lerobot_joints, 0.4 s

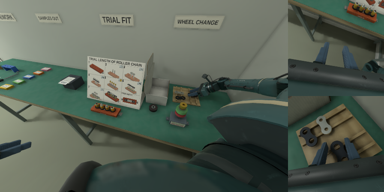R joints 72 89 -108 64 -16 44 -94, 421 -617 34, 64 31 -70, 45 -89 1, 44. L joints 90 89 -102 126 -96 36 0, 435 283 146, 56 -44 -71, -61 -79 1, 36. Torso joints 392. Base. Head -29 42. Camera 103 -40 507, 65 -35 -67, -48 -88 0
{"right_j1.pos": 72.4, "right_j2.pos": 88.7, "right_j3.pos": -108.1, "right_j4.pos": 64.0, "right_j5.pos": -15.8, "right_j6.pos": 44.5, "right_j7.pos": -94.3, "right_grip.pos": 40, "left_j1.pos": 90.4, "left_j2.pos": 89.3, "left_j3.pos": -101.9, "left_j4.pos": 126.4, "left_j5.pos": -96.1, "left_j6.pos": 35.6, "left_j7.pos": -0.2, "left_grip.pos": 33, "t1.pos": 392.2, "forward.pos": 0.0, "left.pos": 0.0, "turn_left.pos": 0.0, "pan.pos": -28.6, "tilt.pos": 42.1}

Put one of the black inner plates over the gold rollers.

{"right_j1.pos": 71.9, "right_j2.pos": 88.2, "right_j3.pos": -108.3, "right_j4.pos": 63.1, "right_j5.pos": -14.9, "right_j6.pos": 45.1, "right_j7.pos": -95.3, "right_grip.pos": 4, "left_j1.pos": 90.4, "left_j2.pos": 89.3, "left_j3.pos": -101.9, "left_j4.pos": 126.4, "left_j5.pos": -96.1, "left_j6.pos": 35.6, "left_j7.pos": -0.2, "left_grip.pos": 33, "t1.pos": 392.2, "forward.pos": 0.0, "left.pos": 0.0, "turn_left.pos": 0.0, "pan.pos": -28.5, "tilt.pos": 42.1}
